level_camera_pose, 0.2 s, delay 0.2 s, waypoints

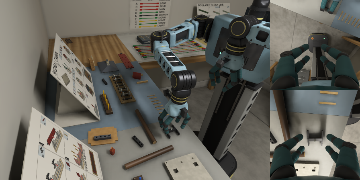R 177 544 528, 0 100 0, 91 0 41, 60, tips 19 -38 131, 19 38 131, -19 38 131, -19 -38 131. L 354 377 593, 1 100 0, -62 0 78, 30, tips 19 23 131, 19 -23 131, -19 -23 131, -19 23 131. Base. Camera 588, 3 58 82, 100 -4 0
R544636382500600500591500541060t500500500i500500500m500500500r500500500 L589594398501600500438500578030t500500500i500500500m500500500r500500500 B500500500

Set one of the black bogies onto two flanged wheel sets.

R544643382499600500592501540060t500501500r500499500 L589594398500600500438500578030t500499500 B499500500
